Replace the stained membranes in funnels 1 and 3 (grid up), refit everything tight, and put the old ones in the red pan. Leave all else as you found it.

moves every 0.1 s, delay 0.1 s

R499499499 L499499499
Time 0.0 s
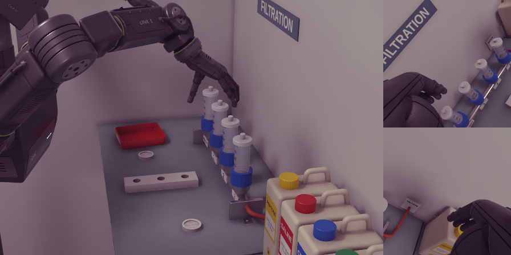C524 R509620560500600500600500492081t513490603i518589604m503590605r489590602l476588586e440573499 L467608657500600500400500509081t513510603i518411604m503410605r489410602l476412586e376585684

R499497499 L498497499
R498491499e500492500 L498491499e501491500
R498482499e500483500 L498482499e500483500
R498473499e500476500 L499473499e501475500
R498468499e500473501 L499468499e502472499
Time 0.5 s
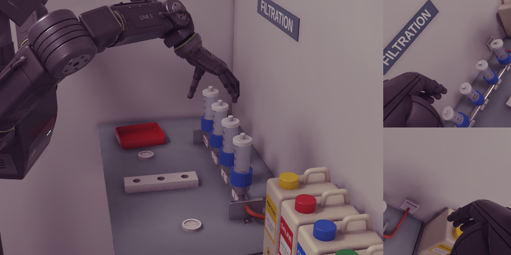C524 R509616560500600500600500492081t513490603i518589604m503590605r489590602l476588586e440571500 L467604657499600500400499509081t513510603i518411604m503410605r489410602l476412586e376583684

R499468499e500473501 L499468499e502471499
R499471499e500473501 L499470499e501472500
R499473499e501473500 L498472498e501473500
R499473498e501473500 L498472498e501473501
R499472498e501473500 L498472499e501472500
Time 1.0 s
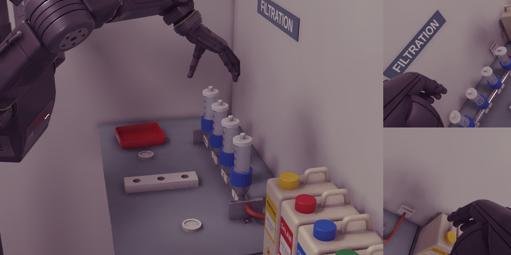C524 R509605560500600500600500492081t513490603i518589604m503590605r489590602l476588586e440559500 L467593657499600500400500509081t513510603i518411604m503410605r489410602l476412586e376571684

R498474498e501473500 L498475499e500473501
R498481499e501476500 L499481499e499477501
hold
hold
hold
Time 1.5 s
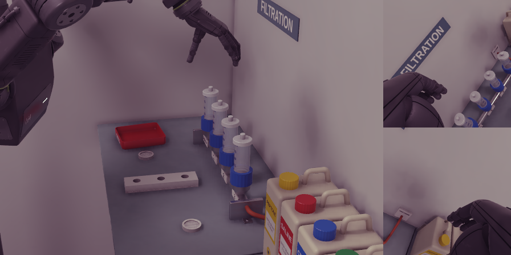C524 R509596560500600500600500492081t513490603i518589604m503590605r489590602l476588586e440549500 L467584657500600500400500509081t513510603i518411604m503410605r489410602l476412586e376561684

hold
hold
hold
R496511491505502498500t500504501i500496501m500496500r500496500l500497502 L505511495497497500500t500496501i500504501m500504500r500505500l500503502
R493524483510503496500i500495501m500495500r500495500 L513525491493494499500i500505501m500505500
R490539474515505494500t500504501i500494501m500495500r500495500l500497502 L522541486488490499500t500496501i500506501m500505500r500505500l500503502
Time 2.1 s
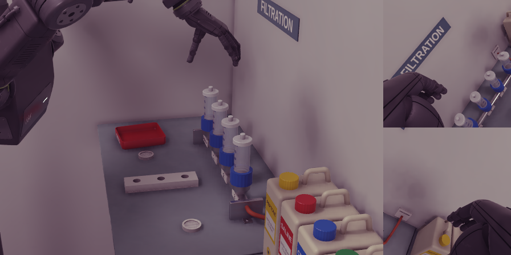C524 R509597559500600501600500491081t513491604i518588605m503589605r489589602l476587586e440549499 L467585656500600499400500508081t513509604i518412605m503411605r490411602l476413586e376561684

R488548468518507492500t500504500i500497500m500499500r500496500l500497502 L528550482485488498500t500497501i500502500m500501500r500504500l500503502
R487553467521509491500t500511502i500496501m500498500e490521452 L531556479483486497500t500489502i500504501m500502500e522496503
R486554468521510491500t500502500i500499500m500498500 L531558478482485496500t500498500i500501500m500502500e526492501
R486552469521510491500t500508501i500496500m500497500 L529558477481485494500t500492501i500504501m500503500e530489498
R486551470521511491500t500517500i500491500m500495500 L527556476480485493500t500481501i500511501m500506501
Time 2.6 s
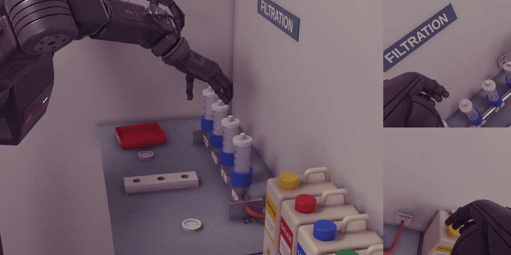C524 R506616548513596525598492480069t513500605i518581606m503583605r490583602l476583589e437556480 L479605649504598479400502491070t513500606i518419606m503417605r490418602l476417589e384560686

R487549472520512491500t500497499i500502499m500499500 L525555474480486492500t500499500i500501500m500501500e540500503
R488547473520513491500e496564456 L522553472480487492500t500493500i500503500m500503500e542535522
R489544474519513490500e493570459 L519551471479487491500t500513498i500493499m500498500e540573537
R489541474519514489500i500502500e489574463 L519547472479486489500m500498500e536598539
R489539476518515489500t500498500e485571470 L517544473480485488500i500495499
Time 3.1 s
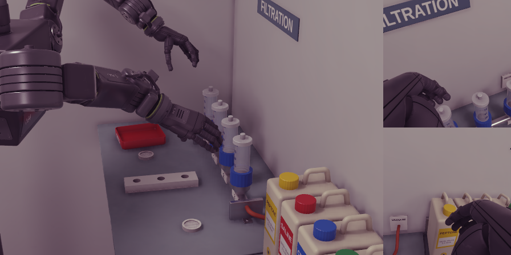C524 R502636537531583547591489461069t513499605i518581605m503581605r490582602l476583589e435578462 L491628638519588456405506469058t513493606i518423606m503420606r490418602l476417589e400567691

R489537476517516489500e483567477 L515542472481485488500
R489536476517516489500 L513540471482485488500
R489534476516517489500e480558488 L511539470482485488500
R489533478516517489500e480555492 L508538471482485488500
R488531479515517489500e480552496 L506537472482484488500
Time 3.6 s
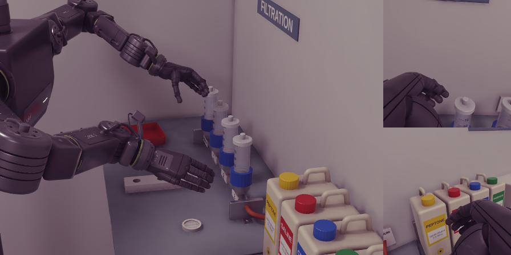C524 R499651528553563556578488439072t513497605i518582605m503581605r490582602l476583589e428605452 L498645627543569441415509448072t513503605i518418605m503418605r490418602l476417589e412607698

R488529481515518489500e482549500 L503536472482484489500
R489527482515518489500e479551503 L501535472483484489500e499584465
R489525484514518489500e471560507 L499534472483484489500e494578459
R489524484514518490500e461567512 L498532472483484489500
R489522485512517491500e458564515 L497528474485485491500e483565451
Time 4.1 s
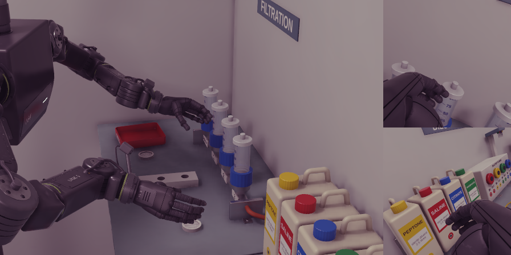C524 R496661521573544552561493421072t513497605i518582605m503581605r490582602l476583589e420627451 L501659616564547439428507431072t513503605i518418605m503418605r490418602l476417589e414642687

R490518486510515493500e460554517 L496523478488488493500e480554453
R493512490506510495500e472536514 L496515486492492495500e483536466
hold
hold
hold
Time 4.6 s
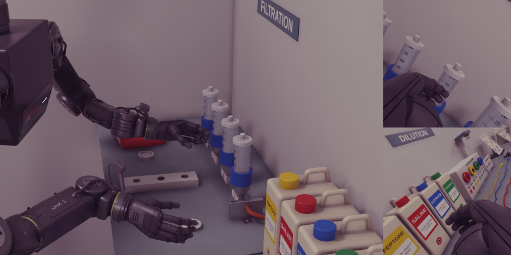C524 R493668515587528541543500410072t513497605i518582605m503581605r490582602l476583589e406646457 L500668607578528445442500418072t513503605i518418605m503418605r490418602l476417589e407662671

hold
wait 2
R498499500
R497499501 L498498500
hold
hold
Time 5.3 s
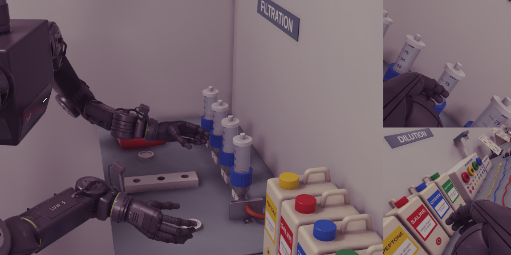C524 R493668515587528541542500409072t513497605i518582605m503581605r490582602l476583589e405647457 L501668607579528445443500418072t513503605i518418605m503418605r490418602l476417589e407662671

hold
R499499500
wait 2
B500502504
B500508517
B501516535
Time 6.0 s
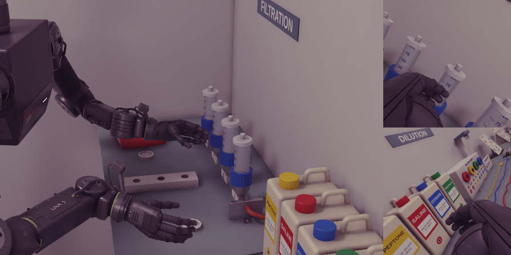C524 R493668516587527542543500410072t513497605i518582605m503581605r490582602l476583589e406647457 L500668609579528446443500418072t513503605i518418605m503418605r490418602l476417589e407662671

B501524550
B501528559
B501529561
B501527557
B500522547
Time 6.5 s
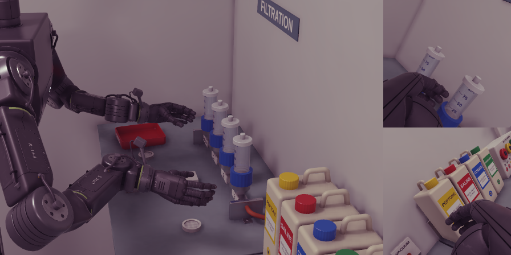C524 R503668556576528558561500420072t513497605i518582605m503581605r490582602l476583589e428647477 L491668648588528462461500408072t513503605i518418605m503418605r490418602l476417589e388662688

B500515533
B500507515
L500499497
hold
hold
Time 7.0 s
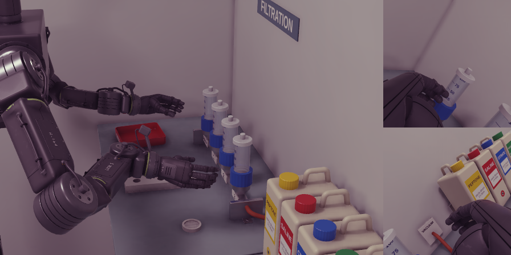C524 R504668571572528564567500426072t513497605i518582605m503581605r490582602l476583589e437646490 L485668662591528470469500405072t513503605i518418605m503418605r490418602l476417589e377662695

hold
hold
hold
hold
hold
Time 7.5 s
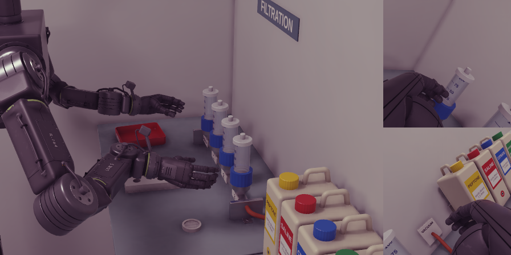C524 R504668571572528564567500426072t513497605i518582605m503581605r490582602l476583589e437647490 L485668662591528470469500405072t513503605i518418605m503418605r490418602l476417589e377662695

R506509507501502499500e497516512 L509509495500499499500
R514520515501503498500e493531525 L519520492499497498500e508523469
R523532524502505497500e488546541 L531532487499495496500e513535448
R529539529502506497500e485551553 L538539484499494496500e517537436
R532539530503506497500e486548559 L542538482499494496500e523532433
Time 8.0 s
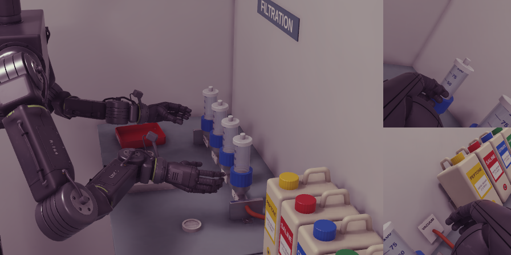C524 R510675576574525562564500423072t513497605i518582605m503581605r490582602l476583589e436655497 L492675659593525473472500404072t513503605i518418605m503418605r490418602l476417589e380668687

R532534530503505497500e489539559 L542533482499495497500e528522441
R529523526e493528552 L537522485
R524513522e496519542 L531513488
R515506514e498511526 L520505493
hold
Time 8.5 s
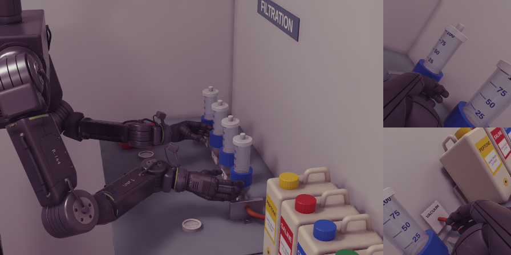C524 R522685587578520559560500420072t513497605i518582605m503581605r490582602l476583589e432670519 L508686653595521478477500403072t513503605i518418605m503418605r490418602l476417589e391676666

hold
hold
L499499500500500499500
hold
hold
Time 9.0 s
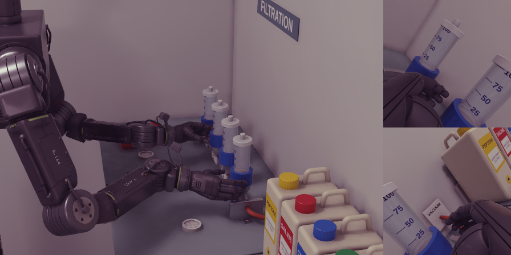C524 R523686588578521559560500420072t513497605i518582605m503581605r490582602l476583589e431671522 L510686653595521478477500403072t513503605i518418605m503418605r490418602l476417589e393677665

hold
R503499504500504500500e498505516 L505500501500508500500e500499502
R507499509500509500500e496509532 L512500502500515500500e501498505
R510500512500512500500e495511543 L516500502500521500500e503497509
R511500512500514500500t500502500i500497500m500497500r500498500 L516499501500523500500t500498500i500502500m500502500r500503500l500501500e506495515
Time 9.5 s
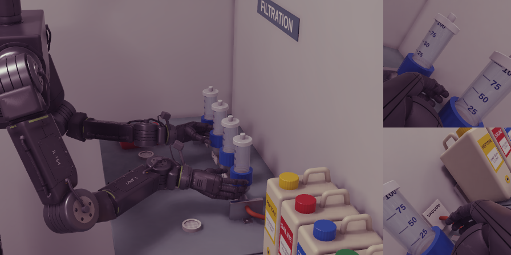C524 R525686589581521554555500417072t513497605i518582605m503581605r490582602l476583589e431672526 L512686653593521468468500405072t513503605i518418605m503418605r490418602l476417589e393676665

R509500509500513500500t500508500i500491500m500492500r500492500l501495502 L513499499500524500500t500493500i500508500m500508500r500508500l501505502e509491524
R507499507500512500500t500511500i500488500m500488500r500488500l501491503 L510498498500522500500t500489500i500511500m500512500r500512500l501507503e511487530
R504499504500509500500t500511500i500488500m500488500r500488500 L505499499500515500500t500490500i500511500m500512500r500512500l500510502e509489525
Rt500498500i500488500m500488500r500488500l500491501 Lt500490500i500499500m500501500r500512500l500514501
Rt501507500i500497500m500499500r500499500 Lt500494500i500502500m500501499r500501500l500504500
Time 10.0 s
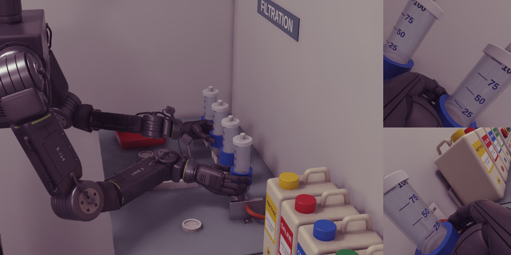C524 R529686592589521540541500409055t512504605i518571605m503571606r489571602l477574592e431674540 L517686652580521444443500418056t513495605i518428605m503427606r489429602l477428592e396673674

Rt502522498i500491499m500497499r500499500 Lt501480498i500509500m500504499r500502500
Rt503537493i500486498m500495498r500497499 L500499498500501500500t502468494i500517498m500510498r501504500
Rt503537493i500483498m500492498 Lt502466493i500518498m500511499
Rt503537492i499479497m500488498l500498500 Lt502465492i499520498m500513499l500501500
R500499499500498500500t503536492r501495500 L499499499500499500500r500506500l500502500
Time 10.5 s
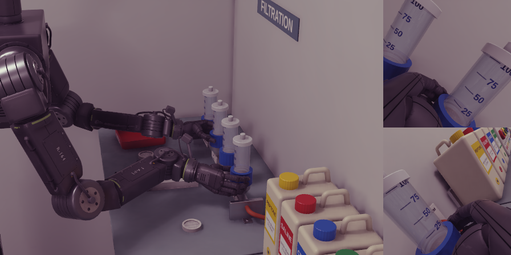C524 R529686593590521539540500408053t512506604i518571605m503572605r489571602l477569592e432674541 L517686652579521443441500419053t513493605i518428605m503427605r489427602l477430592e397672675

R501500498500492500500l500498500 L499499498500493500500
R501500497500484500500e495500478 L498499497500485500500m501512498
R501500497500479500500e492500472 L498499496499480500500
R502500497501476500500e491500471 L498499496499477500500
R502500497501475500500e493498471 L498500496500475500500
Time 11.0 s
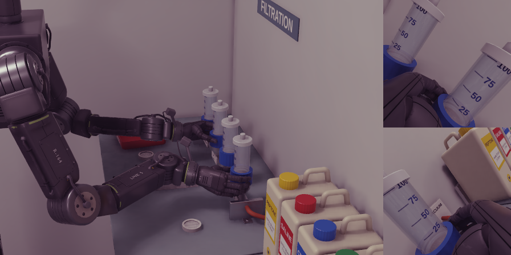C524 R529686592582521553554500416052t513506605i517571605m503571605r490571602l477566592e430674536 L517686652587521455454500411053t512492605i517428606m503426606r489427602l477432592e396675668

R502499497501476500500t502528495i500485498m501492499r500496500e495497473 L498500497500476500500t502474496i500515499m500510499r501504500
R500499498500482500500t500510500i500495500m500497500r500499500e495498483 L497499498500482499500t500491500i500505500m500503500r500502500
R499499498t500499500i500501500m500501500r500501500l500501500 Lt499500500i500499500m500499500r500499500l500499500
Rt500499500l500502500 L497499500t500501500i500499500m500499500r500499500l500498500
R497499499t500499500i500502500m500502500r500502500l500503500 L496499500t500501500i500498500m500498500r500498500l500497500
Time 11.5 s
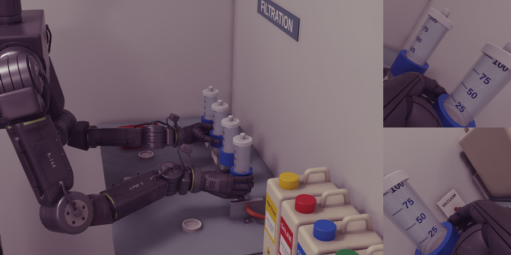C524 R529686592566521572574500432056t513503605i517572605m503572605r489572602l477567592e428674527 L517686651595521479478500402056t512494605i518426606m503425606r489426602l477431592e396678651

R496499498t500499500i500502500m500502500r500503500l500503500 L495499500t500501500i500498500m500498500r500497500l500497500
R496499497501501500500t500495500i500506500m500506500r500506500l500506500 L495499501t500506500i500495500m500495500r500494500l500494499
R492499495500505500500t500492500i500509500m500509500r500509500l500511498 L491499502t500510499i500492500m500492499r500492500l500490497
R489499493500510500500t500495500i500506500m500506500 L487499503500501500500t500507500i500492500m500494500r500495500
R485499493500514500500i500503500m500503500 L484500504i500497500m500499500r500499500
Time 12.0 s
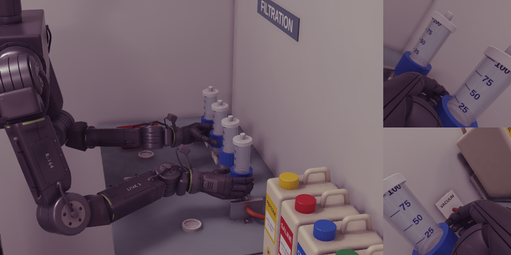C524 R528686591568521571572500431071t513497605i518581605m503580605r489580602l477577591e426674526 L515686652596521479479500402072t512502605i518417606m503418605r489418602l477421590e395678650

R483499495500515500500r500501500l500504499 L484500506i500502500
R482499506500512500500t500501500 L492499514500501500500i500503500
R484499516 L502499520
R499500520 L514500513t500499500
R517500518 L524500499
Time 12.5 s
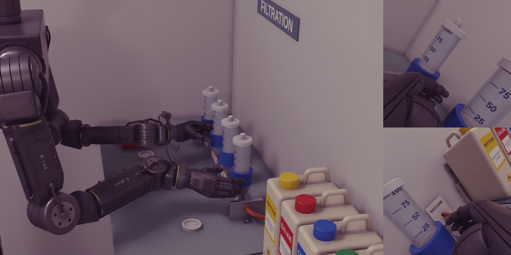C524 R522686591578521559560500420072t513497605i518582605m503581605r489582602l477581589e419677533 L512686656595521478477500403073t512504605i518418606m503418606r489418602l477418589e391679653

R529500517 L530499488
R533499516i501496501 L533499484t502495501
R531500506 L523500480t502494501e524495487
R523499491i500495501m501497500r500498500 L506500477t502494501
R506498480m500499500 L487499481t501494501
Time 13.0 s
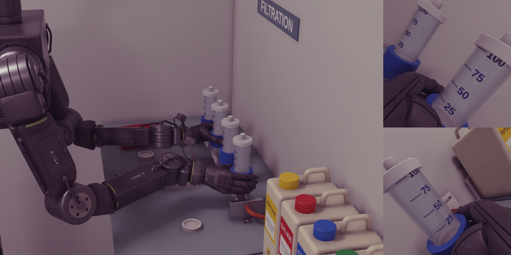C524 R533686596578521558560500420072t513497605i518582605m503582605r489583602l477581589e427676542 L523686651595521478477500403073t512504604i518418606m503418606r489418602l477418589e401677650

R489498473i499500500 L472498489t500499500
R479498469i500502500 L463498493t500501500
R476498470t500505501 L463498498i500504501
R470499493 L477499516r501502500e478503515
R468499518t500508502e484505505 L495499534t500501500i500507501m500505500r501502500e495499525
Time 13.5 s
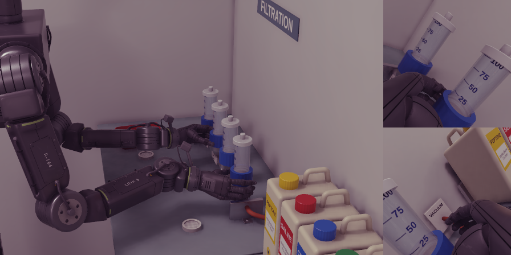C524 R528686587578521558560500420076t512492604i518582606m503581605r489582602l477581589e423676534 L512686649595521478477500403075t513502605i518414605m503415605r489417602l477418589e393679648

R486500530e499502516 L513500529e513497519
R509500527t500501500 L525500512i500501500
R526500521t500499500 L531500495i500498500
R531500516i500497500 L532499486m500499500
R529499505i500495501 L521499479t500494501
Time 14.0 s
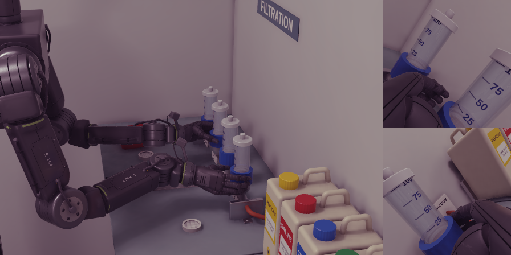C524 R528686595579521558559500419074t512498605i518585605m503584605r489584602l477581589e423677539 L519686654595521477477500403077t513508604i518419606m503419605r490418602l477418589e397678653

R522499491 L506499476t500493501
R506498480 L487499481t500494501
R489498473i500500499 L472499489t500499500
R479498468t500503500i500501500 L463499493t500501500e468506503
R476499470t501505501i500501500 L463499497
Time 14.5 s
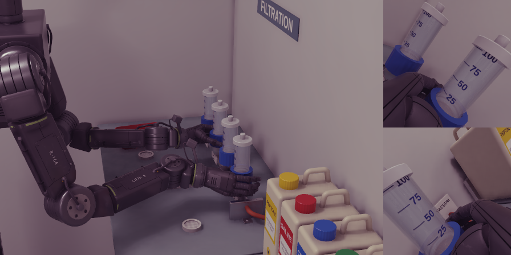C524 R532686592578521558560500420075t512493604i518580605m503581605r489582602l477581589e427676539 L517686649595521478478500403073t513501605i518416605m503417605r490417602l477418589e398678648

R471499493t501506501 L478499516i499505501m500503500
R469500518t501508501e483505505 L496499534i499507501m500505500
R485500529e498503516 L514499530
R508500527t499500500e514499519 L525500512i501500500m500501500
R525499521t499498500 L531499495i501498500
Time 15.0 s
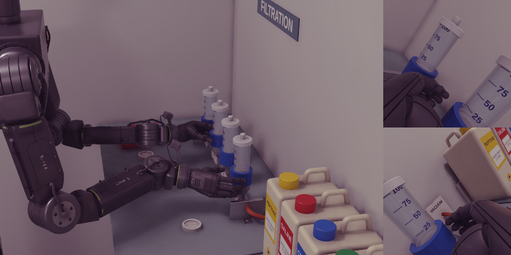C524 R523686592578521558560500420070t513499604i518582605m503582605r489582602l477581589e419678535 L513686656595521478477500403072t512504604i517420605m503419605r490418602l477418589e392679653

R531499516 L532499486
R530499505t500499500i500495501 L521499479t501494501
R523499491 L505499476t501494501
R506498480i500497500 L486499481t501495501
R489498473i500500499 L472499489t500499500e477505499
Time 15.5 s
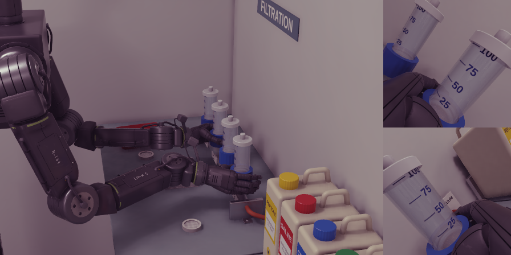C524 R535686595578521559560500420072t512496604i518581605m503582605r489582602l477581589e428676542 L522686650595521478477500403071t513502604i518418605m503419605r490418602l477418589e402677648

R479498469i500501500 L464499494t500501500m500499500
R476499470t501505501 L463499498i499503501
R470499493 L477499516i499505501m500503500
R468500518t501508502e482505506 L496499534i499506501m500505500r499502500
R485500530t500504501e498502517 L514499529
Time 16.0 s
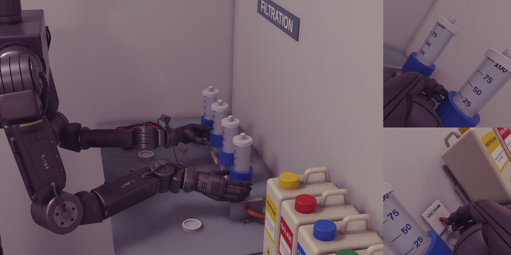C524 R526686587578521559560500420072t513496604i518581605m503581605r489582602l477581589e421677533 L511686651595521478477500403073t513503604i517418605m503417605r490418602l477418589e391679649

R509500528t499500500 L525500512i501500500m500501500
R526499521 L531500495i500499500m500499500r500499500
R531499516 L532499486
R529499504t500499500i500495501 L521499479t500494502i500499500e523496487
R522499491 L505499476t500494502
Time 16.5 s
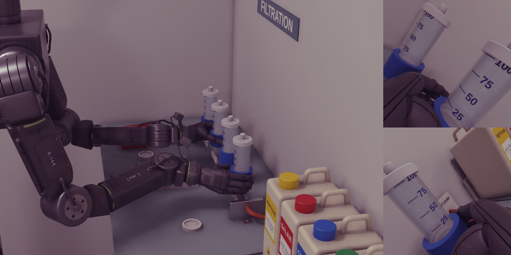C524 R531686596579521558559500420073t512498605i518584605m503582605r489582602l477581589e425676541 L521686653595521478477500403076t512507604i517419606m503418605r489418602l477418589e400677651

R506499480 L487499481t500494501
R489498474i501500500 L473499489t500498500
R479498468i500501500 L464499494t500501499
R477498468t500505501 L462499496
R476499483 L473499505i500505501m500503501r501503501
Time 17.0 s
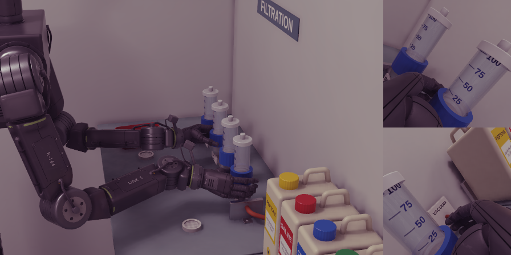C524 R530686589578521559560500420077t512491603i518581605m503581605r489582602l477581589e425676536 L515686649595521478478500403075t512502605i518415605m503414605r489415602l477418589e396678648

R477499500t501509502 L487499515t500501500m500505501e488500514
R484500508 L497499517i500506501m500504501r500501500
Rt500501500 Li500502500m500501500
Rt500498500 Li500499500
R498499501t500498499
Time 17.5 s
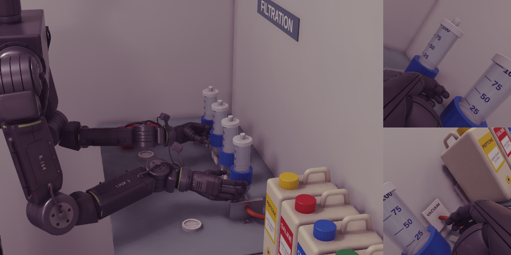C524 R524686588578521558560500420070t513499605i518582605m503581605r489582602l477581589e418677533 L510686653595521478477500403071t512503604i518420606m503419606r489418602l477418589e390679652

Lm500499500
hold
R495499505 L501499506
R490499515 L505500517
R494500521 L512500517
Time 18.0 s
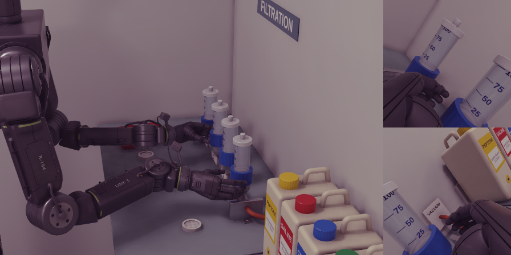C524 R523686589578521559560500420071t513497604i518582605m503581605r489582602l477581589e418677534 L510686654595521478477500403072t512503604i518419606m503418606r489418602l477418589e390679652

R509500520 L520500505
R523499517 L527500493
R532499517 L533499486
R533500512i501495501 L529500483t501494502e530495488
R528499499i501495501m501496500 L514499477e517497486
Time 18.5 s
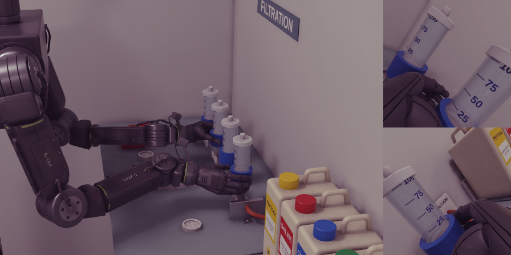C524 R529686596579521558559500420074t513497604i517585605m503584605r489582602l477581589e422677541 L520686653595521478477500403076t512507603i518419606m503418606r489418602l477418589e398678651

R514498485i500495501 L495499479t501493502
R497498476i500498500m501500500 L479498485t501494501
R483499471i500501500m500501500 L467498492t500500499
R477499467e480503469 L461498494
R473499480t500503501e479503478 L469499506i500504501
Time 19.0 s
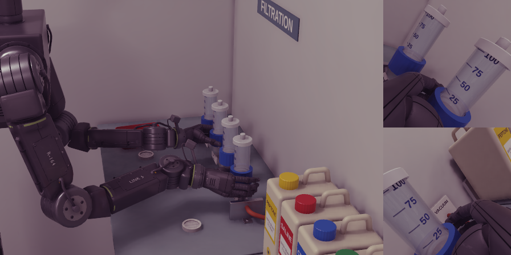C524 R531686591578521559560500420075t513494604i518581605m504582605r489582602l477581589e425677539 L516686649595521478478500403073t513501605i518415605m503415605r489416602l477418589e397678648

R467499506e479504497 L486499527t500502500i500506501m500505500
R476500525t499505501 L506499533
R498500529t500501500 L520500521i500501500m500501500
R519500525 L528500503
R530500519t500499500 L532500490t500499500i500499500e534494492
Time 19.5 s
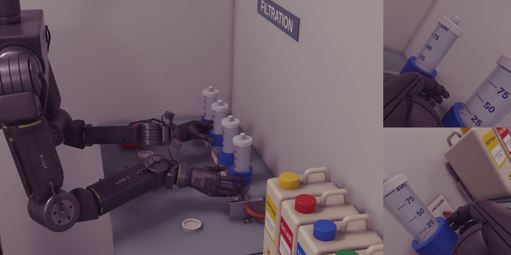C524 R524686593579521558559500419073t513498604i518584605m504583605r489582602l477581589e418678538 L515686656595521478477500403075t513506604i518420605m503419605r489418602l477418589e393678653

R530499511m500497501 L527499482t500495501i500499500
R527499497i500495501m500496501 L514499477t500494501
R515498484i499495501 L496499478t500494501
R497498476i500498500 L479499485t500497501
R483498471i500501500e485503473 L467498492t500501500
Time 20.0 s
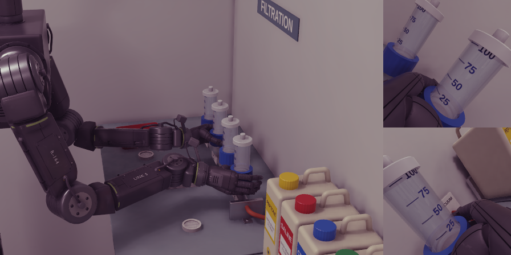C524 R535686594578521559560500420074t513494604i518580606m504581605r489582602l477581589e427676543 L521686649595521478478500403071t513502605i518417605m503419605r489418602l477418589e401677648

R477499467t500504501e481503468 L462498494
R473499480t501505501 L469498506i499504501
R467499507t500508502 L486499527i499506501m500505500
R475500525t500508502 L505499534i500506501m500505500e505498523
R497500530t500502500 L520500521i500502500m500501500e520496513
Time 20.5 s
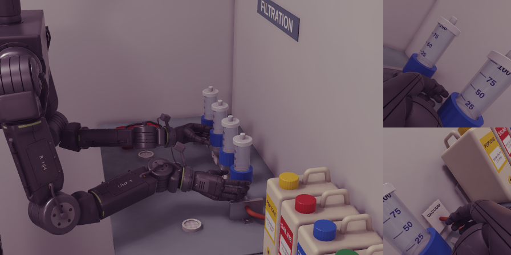C524 R524686588578521559560500420071t513498605i518582606m504581606r489582602l477581589e419677534 L511686652595521478477500403072t513503604i517419605m503418605r489418602l477418589e390679650

R519500525t500499500 L529500503i500499500
R530500519t500498499 L533499490m500499500
R531500511 L528499482t500495501
R527499497i500495501 L514499476t501494501
R514498484i500495501e511496489 L496499478t501494501
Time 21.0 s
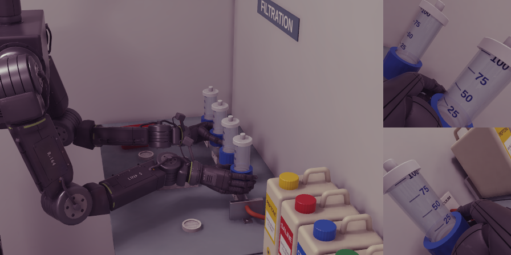C524 R532686596579521558560500420072t513498604i518584605m504582605r489582602l477581589e424677543 L522686652595521478477500403075t512506604i517419605m503418605r489418602l477418589e401677651

R496498476i500498500e496500478 L479499485
R483498471i500501500 L467498492t500500501
R477499467 L461498494t500501500
R473499480t500503501 L469498506i500504501e472504511
R467499506t500506502 L486499528i500506501m500505500e487501523
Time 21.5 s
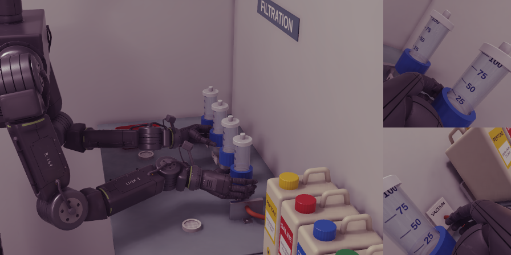C524 R529686588578521559560500420076t513493603i518582606m504581606r489582602l477581589e423677536 L513686649595521478478500403076t513502605i517414604m503414605r489417602l477418589e394679648

R476500525 L505499534i501506501m500505500e505498524
R498500529t500502500 L520500521i500502500m500501500e520497511
R519500525t500500499 L528500502i500499500
R529500519 L533500490
R530500511t500499500i500496501 L528499483
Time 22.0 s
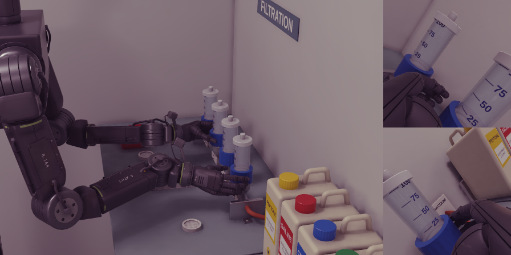C524 R526686594579521558559500419075t513498604i518586605m503585605r489582602l477581589e420678540 L517686655595521477477500403076t512507603i518419605m503419605r489418602l477418589e395678653

R527499497t500499500i500495501 L514499477t500494501
R515499485i500495501 L496499478
R497498476i500498500e497500479 L479499485t500497501
R483498471i500501500e486502472 L467498492t500500501
R477498467 L461498494t500501500
